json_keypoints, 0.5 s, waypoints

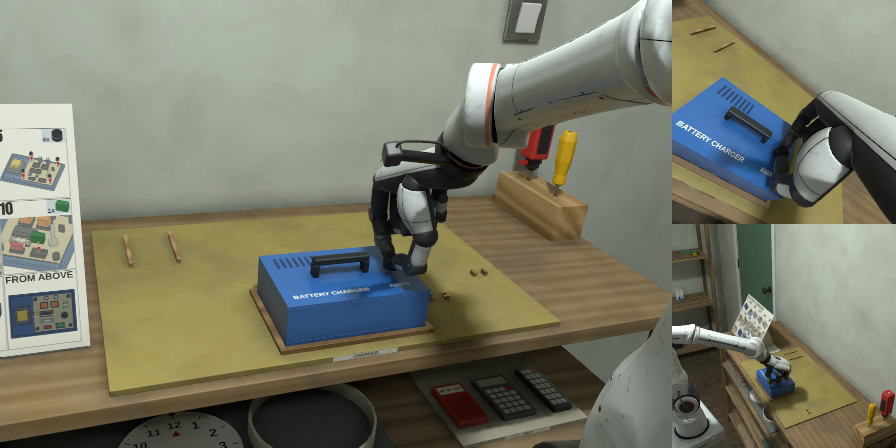R 501 -133 904, 1 0 -100, 98 -18 1, 6, tips 25 47 154, 25 84 156, 9 64 89, -14 60 80, -31 60 72. Base. Camera -108 389 1310, 75 -52 -41, -53 -84 9
{"arm": {"points": [500.8, -132.8, 1024.2, 488.6, -130.9, 904.2, 514.3, -135.7, 904.3], "thumb": [24.5, 46.6, 154.0], "index": [25.3, 84.0, 156.5], "middle": [8.9, 64.1, 89.3], "ring": [-14.1, 60.1, 79.7], "little": [-31.2, 59.7, 72.2]}, "base": [0.0, 0.0, 0.000]}

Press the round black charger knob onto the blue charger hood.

{"arm": {"points": [501.5, -131.8, 1019.7, 492.4, -130.6, 899.7, 512.0, -134.3, 899.8], "thumb": [25.5, 57.6, 150.0], "index": [27.3, 73.0, 151.5], "middle": [8.9, 63.5, 89.6], "ring": [-14.3, 60.4, 79.3], "little": [-30.6, 59.7, 72.3]}}
